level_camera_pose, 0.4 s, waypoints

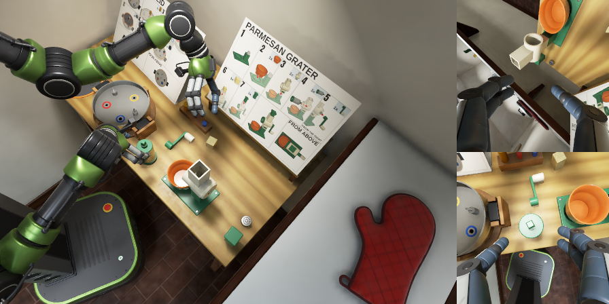R -210 831 407, 32 91 28, 66 -1 -75, 79, tips 0 -49 146, 12 48 147, -12 47 147. L 7 677 454, 16 56 -81, 56 63 54, 60, tips 0 39 146, 12 -38 146, -12 -38 147. Camera 961, 9 90 43, 100 -10 0
R447708352532591528566499425079t500500500i500500500m500500500 L502669363516556419556563554060t500500500i500500500m500500500

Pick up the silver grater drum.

R448710353532590528567500426079 L506669383516530406546582534060m500499500
